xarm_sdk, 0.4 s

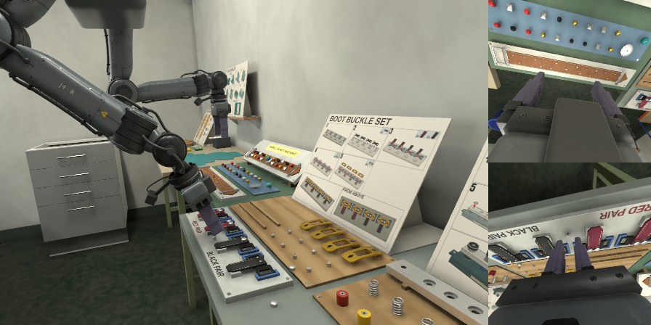R 168 -270 848, 40 0 -92, 1 100 0, 22. L 350 303 1002, 0 0 -100, 0 -100 0, 94. Base. Camera 28 -943 1130, 31 93 -20, 94 -33 -7
right.set_servo_cartesian([168.4, -269.6, 848.0, -179.9, 23.6, 179.7])
right.set_gripper_position(195)
left.set_servo_cartesian([350.1, 303.1, 1002.3, -180.0, 0.0, 0.0])
left.set_gripper_position(850)
base.move(0.0, 0.0, 0.0)

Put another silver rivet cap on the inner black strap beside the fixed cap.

right.set_servo_cartesian([174.4, -269.5, 847.6, -179.8, 1.2, 179.6])
left.set_servo_cartesian([350.5, 303.1, 1002.5, -180.0, 0.0, 0.0])
base.move(0.0, 0.1, 0.0)
